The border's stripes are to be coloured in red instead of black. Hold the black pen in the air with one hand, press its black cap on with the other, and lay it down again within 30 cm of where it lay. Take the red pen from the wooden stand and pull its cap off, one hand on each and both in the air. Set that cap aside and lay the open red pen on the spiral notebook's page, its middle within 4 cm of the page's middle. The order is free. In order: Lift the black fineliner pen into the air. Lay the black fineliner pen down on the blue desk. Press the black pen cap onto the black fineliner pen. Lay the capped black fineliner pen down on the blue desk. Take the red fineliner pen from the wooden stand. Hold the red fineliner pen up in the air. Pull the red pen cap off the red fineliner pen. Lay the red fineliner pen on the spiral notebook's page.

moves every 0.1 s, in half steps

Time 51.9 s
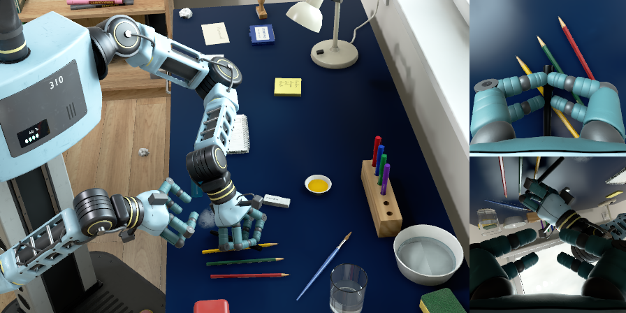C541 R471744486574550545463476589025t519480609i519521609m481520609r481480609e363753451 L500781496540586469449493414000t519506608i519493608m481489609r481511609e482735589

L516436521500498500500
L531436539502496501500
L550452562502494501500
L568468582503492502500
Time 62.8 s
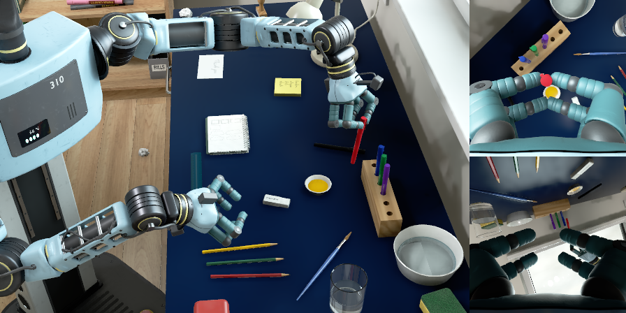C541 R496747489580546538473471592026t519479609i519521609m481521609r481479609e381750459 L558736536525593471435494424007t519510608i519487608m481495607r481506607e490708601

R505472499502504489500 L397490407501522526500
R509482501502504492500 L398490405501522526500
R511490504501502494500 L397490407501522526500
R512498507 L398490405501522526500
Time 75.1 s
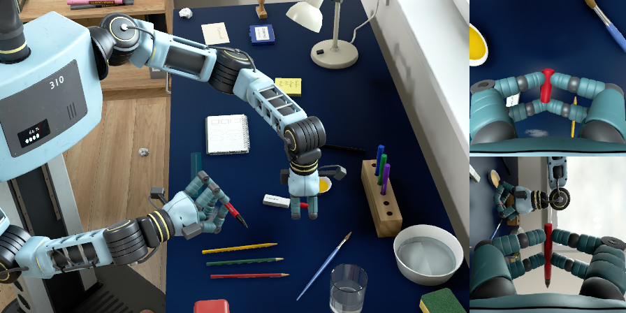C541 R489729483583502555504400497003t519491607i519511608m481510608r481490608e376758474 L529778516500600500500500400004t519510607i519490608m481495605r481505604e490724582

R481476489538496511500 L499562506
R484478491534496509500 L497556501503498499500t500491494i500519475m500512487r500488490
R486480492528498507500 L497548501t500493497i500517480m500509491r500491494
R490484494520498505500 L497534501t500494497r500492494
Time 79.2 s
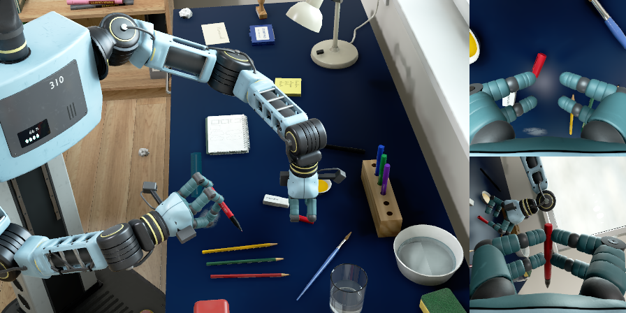C541 R486725481582495557511404475003t519491607i519511608m481510608r481490608e376758476 L527775514496600495498495400026t519521609i519479609m481478609r481522609e490724582

L460424449464518521500
L458426445461518523500
L457426442459520522500
L457428442457520521500
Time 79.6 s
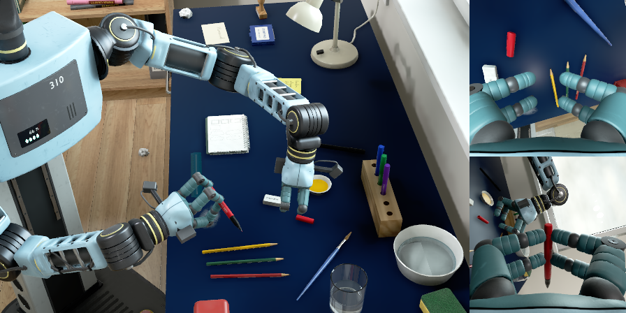C541 R486725481582495556511404475003t519491607i519511608m481510608r481490608e376758476 L521764505484596477490475404026t519521609i519479609m481478609r481522609e490723582

L457428442456518520500
R498500499500502500500 L457428442456518520500
L457428442455518518500
L456428441455518518500
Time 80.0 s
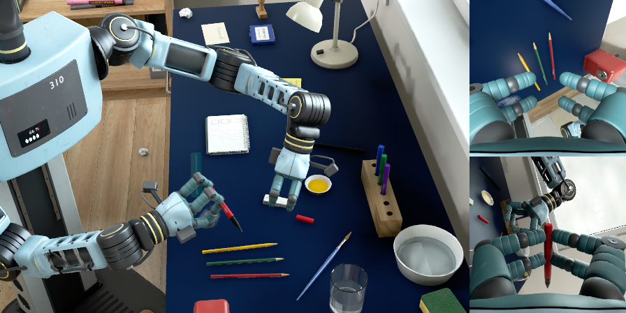C541 R487725481583495556511404475003t519491607i519511608m481510608r481490608e375758476 L515754497473587460485455412026t519521609i519479609m481478609r481522609e490724581

R496498500 L456428441455516518500
L456430441453514517500
L455430443454514515500
L456430441452512514500
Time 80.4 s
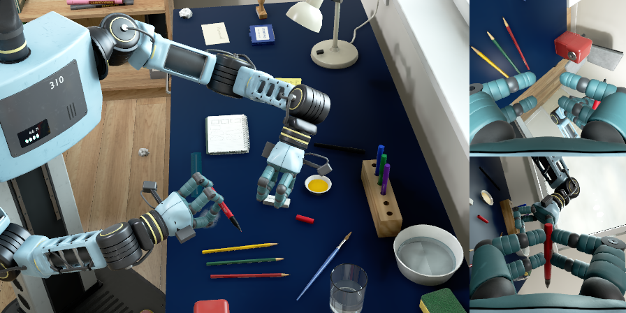C541 R486725481583495556511404475003t519491607i519511608m481510608r481490608e375758476 L508741486460570441483431429026t519521609i519479609m481478609r481522609e489726578

L456430441452512514500
R497500501500502500500 L456436441453512512500e485528466
L456444441458510512500
L456460441464508509500
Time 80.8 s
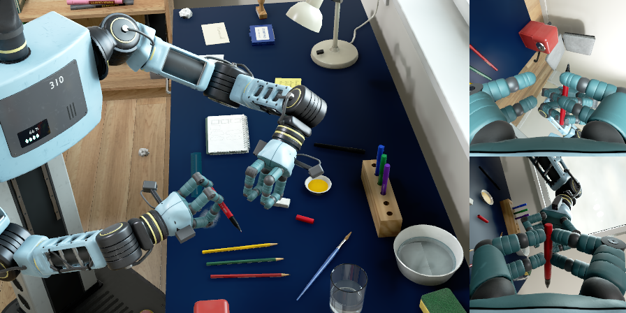C541 R486725481583495555511404475003t519491607i519511608m481510608r481490608e375758476 L501731476451551429484415449026t519521609i519479609m481478609r481522609e487729574

L456480441475506506500
R498498499 L460498446
L465510454492502502500
L472512465
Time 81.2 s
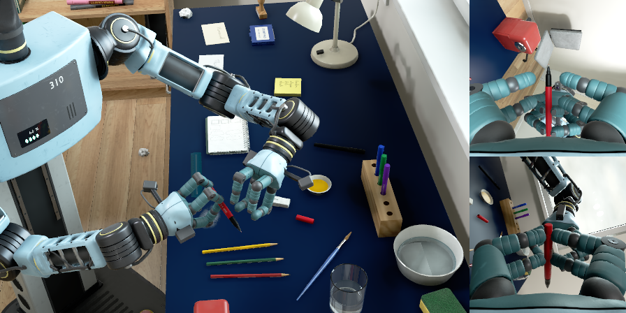C541 R487725481583495555511404475003t519491607i519511608m481510608r481490608e375758476 L495729467448542426485410459026t519521609i519479609m481478609r481522609e485732569

R497498501 L479510476
L488506486
hold
hold
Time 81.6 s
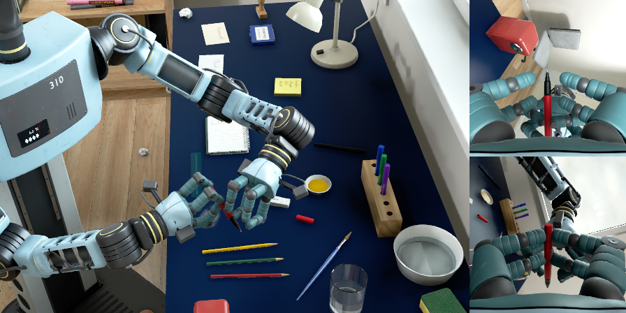C541 R487725481583495555511404475003t519491607i519511608m481510608r481490608e375758476 L493730464448541425486409460026t519521609i519479609m481478609r481522609e484733567

hold
L497498501t500499500m500501500r500499500
L495498501501498498500t500495500i500504500m500505500r500495500
L492498502
L492498502t500495500i500504500m500505500r500495500
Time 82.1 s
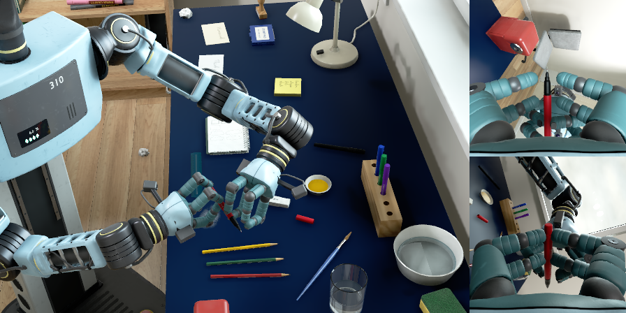C541 R487725481583495555511404475003t519491607i519511608m481510608r481490608e375758476 L492730464449542425486410460019t519517609i519482609m481482609r481518609e484733567

L493498500t500495500i500504500m500505500r500495500
Lt500495500i500504500m500505500r500495500
Lt500495500i500504500m500505500r500495500
Lt500495500i500504500m500505500r500495500
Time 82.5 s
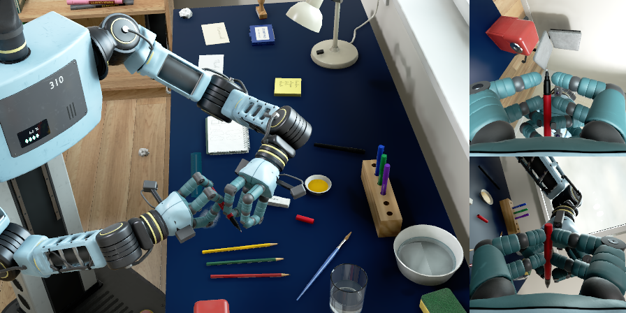C541 R487725481583495555511404475003t519491607i519511608m481510608r481490608e375758476 L492730464449542425486410460009t519511609i519486608m481487609r481513609e484733568

L497498501t500495500i500504500m500505500r500495500
Lt500495500i500504500m500499500r500500501
Lt500495501i500504501r500501500
Lt500497500i500504500
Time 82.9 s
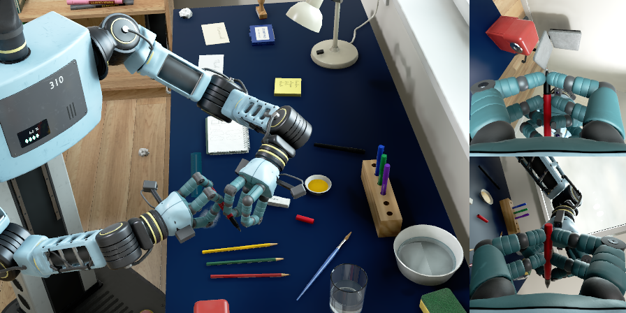C541 R487725481583495555511404475003t519491607i519511608m481510608r481490608e375758476 L492730464449542425486410460000t519505609i519490609m481487609r481512610e484733568

Li500505500
Li500505500
Lt500499499i500501499m500502499r500498499
Lt500498498i500501498m500503498r500497498
Lt500497498
Li500502498
Lt500498499m500502499
hold
Lr500498499
hold
Lt500499499i500502499
Li500501499
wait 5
Lt500501499i500501499
Lt500505500i500497500m500499500r500501500
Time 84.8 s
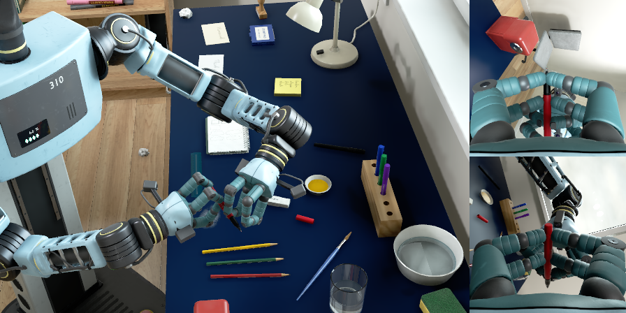C541 R487725481583495555511404475003t519491607i519511608m481510608r481490608e375758476 L492730464449542425486410460000t519504609i519491609m481487608r481511609e484733568

L496500500t500511500i500493500m500497500r500504500
Lt500511501i500492501m500496501r500505501
Lt500507500i500495500r500504500
Lt500503500
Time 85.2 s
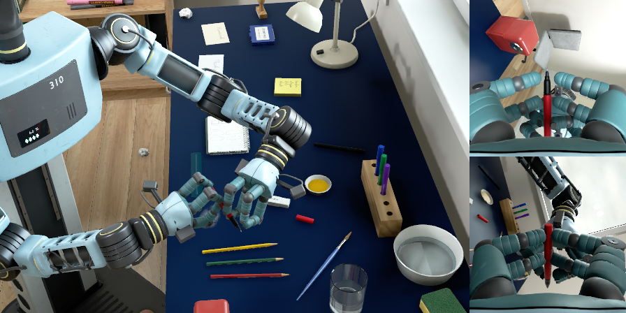C541 R487725481583495555511404475003t519491607i519511608m481510608r481490608e375758476 L492730464449542425486410460015t519516609i519484609m481484609r481515609e484734568

Rt500512491i500480480r500520479
hold
hold
Lt500495500i500505500m500505500r500495500
hold
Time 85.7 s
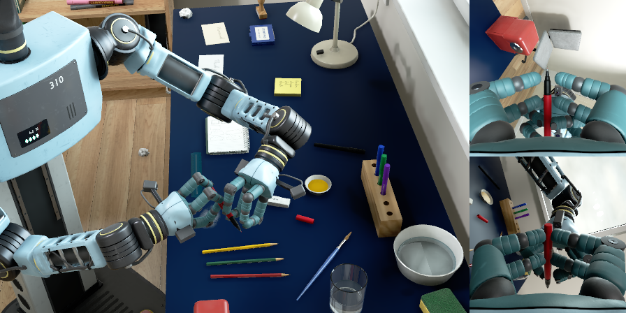C541 R487725481583495555511404475003t519491607i519510608m481510608r481490608e375758476 L492730464449542425486410460012t519514609i519486609m481485609r481515609e484734568

Lt500495500m500505499r500495500
Lt500495500i500505500m500505499r500495500
Lt500495500i500505500m500500499r500501500
Lt500495500i500505500r500501500
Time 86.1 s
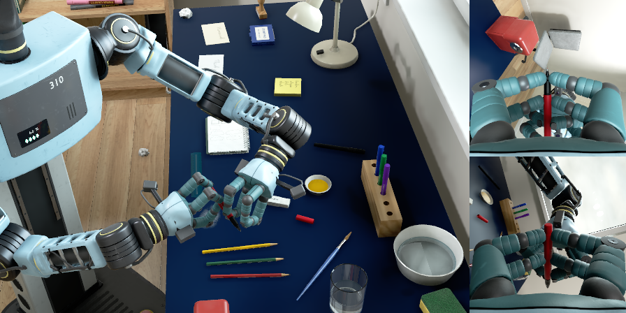C541 R487725481583495555511404475003t519491608i519510608m481510608r481490608e375758476 L492730464449542425486410460000t519508609i519491609m481488609r481512610e484734568

Lt500495500i500505500
L498498499t500500499i500501499m500503498r500497498
Lt500500499i500501498m500504498r500496498
hold
L497498501t500499499i500502499m500504499r500496499
Li500502499
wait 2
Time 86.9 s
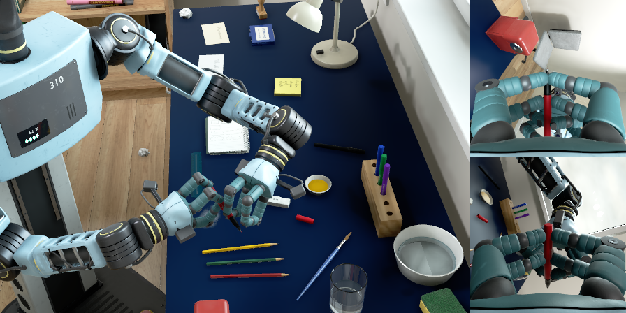C541 R487725481583495555511404475004t519491608i519511608m481510608r481490608e375758476 L492730464449542425486410460000t519507608i519493608m481488609r481511610e484734568

Rt500507495i500489491m500489491r500512490
Rt500500499i500501500m500499500r500500501
Rt500498500i500502500m500502500r500498500
Rt500496500i500504500m500504500r500496500
Rt500489500i500510499m500510499r500490499
Rt500487501i500511500m500512500r500488500
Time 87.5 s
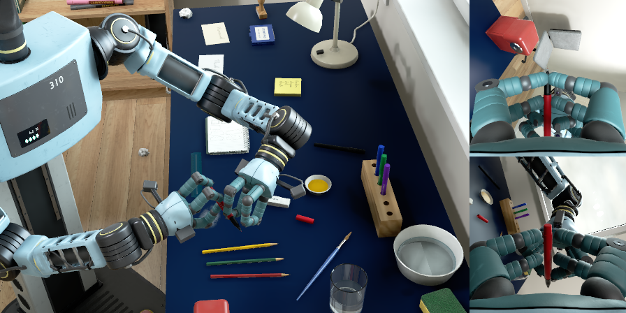C541 R487725481583495555511404475018t519483608i519517608m481517608r481484608e375758476 L492730464449542425486410460000t519507608i519493608m481488610r481511610e484734568

Rt500491501i500507501m500508501r500491501
Rt500497501m500503501r500496501
R496498500
R492498498
R483500490
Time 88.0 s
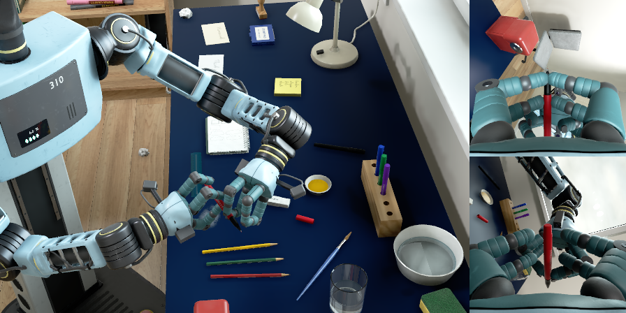C541 R486725481583495555511404475029t519478609i519522609m481522609r481478609e375758476 L492730464449542425486410460000t519507608i519493608m481488610r481511610e484734568

R469500482
R458500473 L496500502
R448502467 L497502510501500498500
R448502467 L496506526500502493500
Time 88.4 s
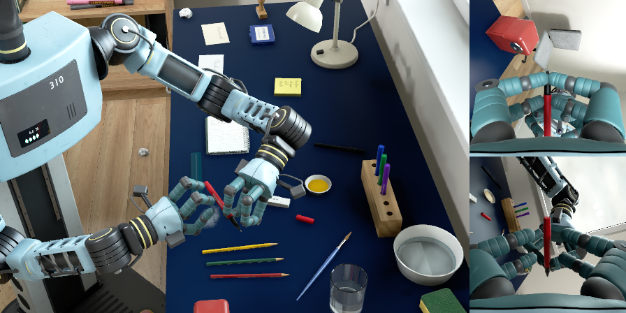C541 R481725477583495555511404475028t519478609i519522609m481522609r481478609e371760475 L492730464449542425486410460000t519507608i519493608m481488610r481511610e484734568

R454502471 L495514548500504484500
R464500479 L493522575501508475500
R473500482 L491532602500510468500
R479500485 L492536620499514462500
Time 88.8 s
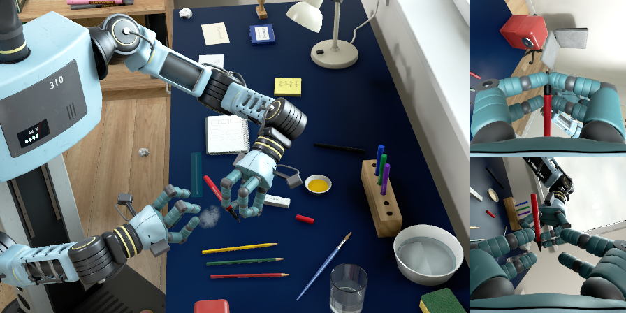C541 R475725473584495555511404475028t519478609i519522609m481522609r481478609e367761474 L491733474452547426475412460000t519507608i519493608m481488610r481511610e484735578

R482498487 L489542633501514459500
R484498488 L489542637500516456500e475486629
R484498488 L488544639502518457500e466476633
R484500488 L488544639502518457500e460464632
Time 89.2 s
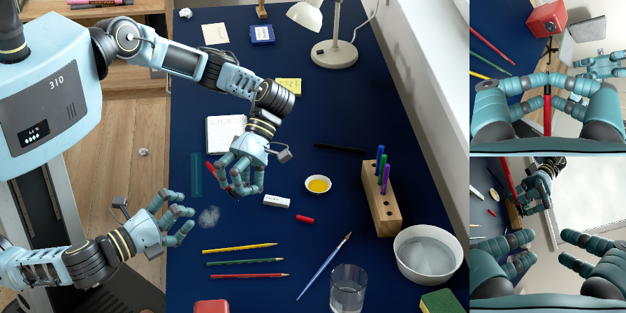C541 R473725471583495555511404475028t519478609i519522609m481522609r481478609e365761473 L490740495459557429453420463000t519507608i519493608m481488610r481511610e480733599

R484500488 L486544638504520458500e453450628
R485500486 L487544636505522456500e443450620
R485498486 L485544635507524457500e428470602
R483500485 L485544635507524457500e413500581
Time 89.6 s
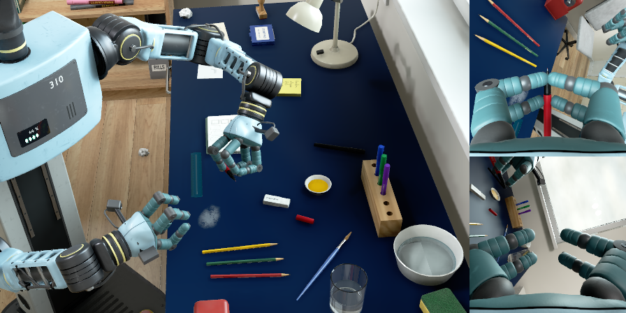C541 R471725469583495555511404475028t519478609i519522609m481522609r481478609e364761472 L489748517466567434432434468000t519507608i519493608m481488610r481511610e471727618

R482500487 L487544636508524458500
R484500488 L489544640508524458500
R484498488 L488546642510524459500
R485498486 L489546642512524460500
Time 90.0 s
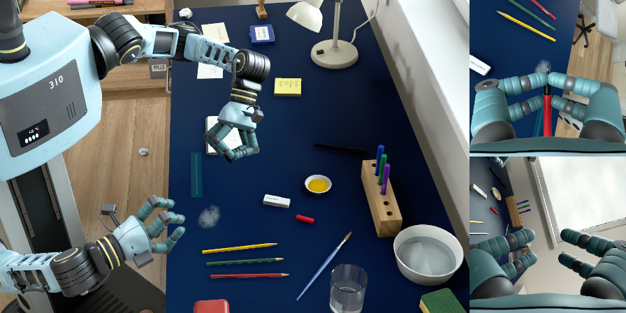C541 R468725467583495555511404475028t519478609i519522609m481522609r481478609e363761471 L488755538474575439416452476000t519507608i519493608m481488610r481511610e454732628

R485498486 L488546642512526463500
R485500486 L488546642514526464500
R484500488 L488546642514528464500
R484500488 L489546640514528464500
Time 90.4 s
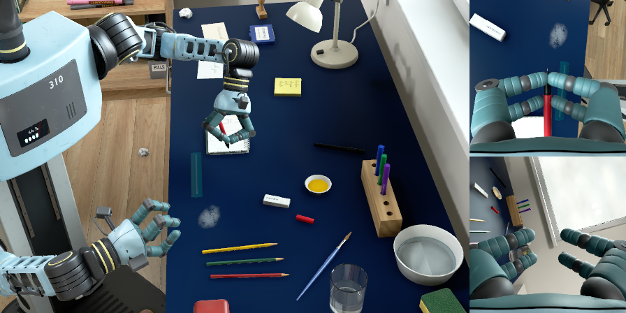C541 R466725465583495555511404475028t519478609i519522609m481522609r481478609e361761471 L486762560483583447405472486000t519507608i519493608m481488610r481511610e435734632

R482500487 L489544637516528465500
R484500488 L489542628515526467500
R486500489 L489536614515522471500e419502492
R489498491 L490530592511518477500e436514483
